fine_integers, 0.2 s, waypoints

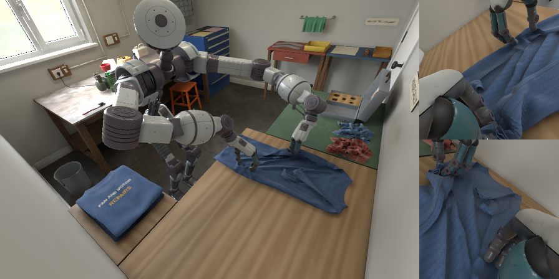R 695 -84 44, 3 1 -100, 100 9 3, 48, tips 21 22 153, 30 91 154, 6 91 154. L 868 139 50, 0 0 -100, -3 100 0, 1, tips 22 -48 152, 30 -70 154, 6 -69 153. Base. Camera 1018 -730 797, -51 59 -63, 80 60 -8
69520,-8439,4383,21085,23037,406,4810,2126,2222,15338,2954,9061,15444,565,9082,15425,86790,13886,4978,507,-31390,47,79,2195,-4826,15204,2998,-6962,15441,631,-6929,15345,0,0,0

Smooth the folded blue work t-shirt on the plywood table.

70050,-10153,6982,21194,23156,112,4657,2112,2460,15335,2950,9126,15442,569,9148,15423,86893,12544,4878,502,-31401,51,0,2205,-5626,14982,2965,-6319,15222,559,-6795,15265,-11,-1,-2
